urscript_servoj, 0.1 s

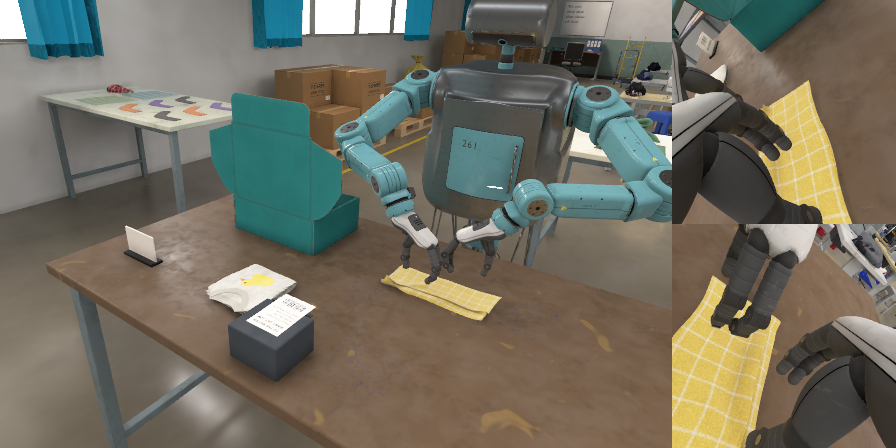R joints 72 18 -76 75 80 -54 -25, 536 3 864, 0 0 -100, 28 96 0, 59, tips 15 10 124, 21 84 125, 4 84 126. L joints 64 42 -74 104 76 -53 -18, 457 92 864, 1 0 -100, -29 96 0, 60, tips 15 -10 124, 21 -84 126, 4 -84 125. Torso joints 301. Base. Camera 1413 340 1395, -76 -50 -42, -56 83 3
servoj([1.2507, 0.3206, -1.3207, 1.3016, 1.3952, -0.9503, -0.4375]) # right
rq_move(98) # right
set_thumb([0.015, 0.010, 0.124]) # right
set_index([0.021, 0.084, 0.125]) # right
set_middle([0.004, 0.084, 0.126]) # right
servoj([1.1245, 0.7327, -1.2880, 1.8189, 1.3181, -0.9319, -0.3158]) # left
rq_move(96) # left
set_thumb([0.015, -0.010, 0.124]) # left
set_index([0.021, -0.084, 0.126]) # left
set_middle([0.004, -0.084, 0.125]) # left
set_torso([0.301])
set_base([0.000, 0.000, 0.0000])

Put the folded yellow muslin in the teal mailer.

servoj([1.2460, 0.2623, -1.3074, 1.2011, 1.4760, -0.9843, -0.6239]) # right
rq_move(97) # right
set_thumb([0.015, 0.009, 0.124]) # right
servoj([1.1264, 0.6902, -1.2994, 1.7715, 1.3885, -0.9511, -0.4464]) # left
set_index([0.021, -0.085, 0.126]) # left
set_base([0.000, 0.000, 0.0001])
